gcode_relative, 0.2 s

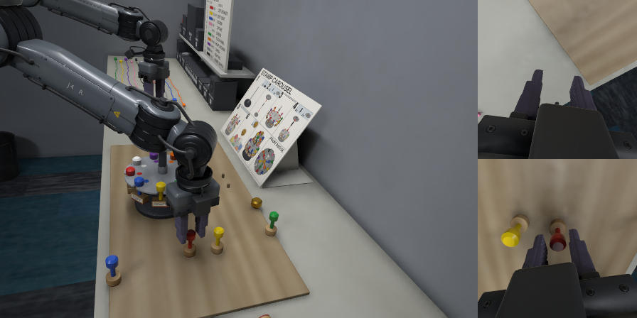R 305 -335 69, 0 0 -100, -93 -37 0, 33. L 222 213 170, 0 0 -100, -65 -76 0, 40. Base. Camera 246 -852 537, 23 85 -48, 97 -20 11

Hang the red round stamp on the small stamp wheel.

T1 G91 G1 X-0.2 Y0.5 Z-1.0 A0.0 B0.0 C0.0 S0.0
